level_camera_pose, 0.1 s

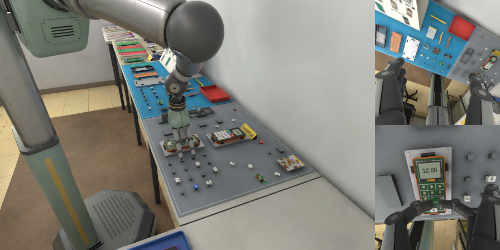R -32 516 657, 1 100 0, 36 0 -93, 10, tips 0 -17 129, 23 96 135, 0 10 131, -23 94 137. L -58 128 1158, 0 100 0, 65 0 -76, 126, tips 0 76 145, 23 -74 147, 0 -74 147, -23 -74 147. Base. Camera 557, 0 56 83, 100 0 0
R492629414501600500536500407010t500500500i500500500m500500500r500500500 L485532540500600500565500424126t500500500i500500500m500500500r500500500 B500500500

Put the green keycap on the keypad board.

R495630422501600500536500407006t500501499i500503498m500498499r500505497 L486532540500600500565500424126
